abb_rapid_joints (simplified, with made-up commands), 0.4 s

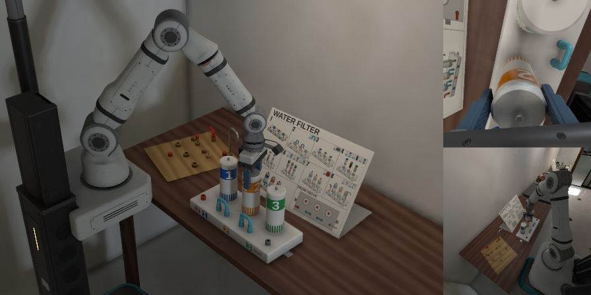R joints 41 29 117 -1 34 -150, 408 -308 169, -1 0 -100, -94 -33 1, 63. Torso joints 538. Base. Camera -796 -1515 1375, 56 63 -54, 75 -67 0
MoveAbsJ [41.2,29.3,116.8,-1.1,34.4,-149.8], v10, fine, tool0;
g_MoveTo 63.2;
Set_torso [538.1];
Set_base [0.0,0.0,0.0];

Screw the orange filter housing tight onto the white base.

MoveAbsJ [41.4,29.4,116.7,-0.4,34.6,-125.8], v10, fine, tool0;
g_MoveTo 51.0;
Set_base [-0.1,0.0,0.0];
